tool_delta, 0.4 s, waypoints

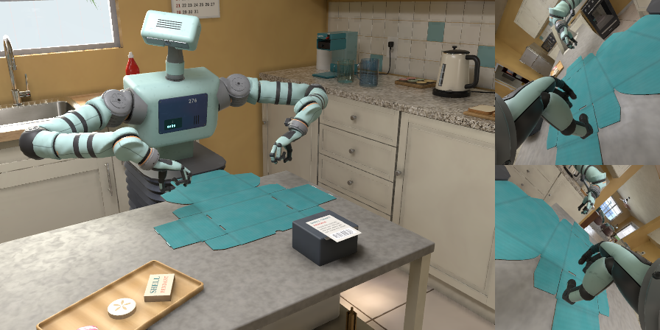R -214 521 1237, 17 98 6, 94 -18 28, 22, tips 13 15 91, 14 63 91, 5 37 63. L 92 521 1425, -13 98 -12, 67 18 72, 22, tips 14 -16 90, 14 -63 91, 5 -36 63. Base. Camera 605, -1 34 94, 100 3 0

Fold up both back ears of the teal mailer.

R501497512500499500499t500500500i499500500m500500500 L501503512500499500501i500500500m500500500 B500500500
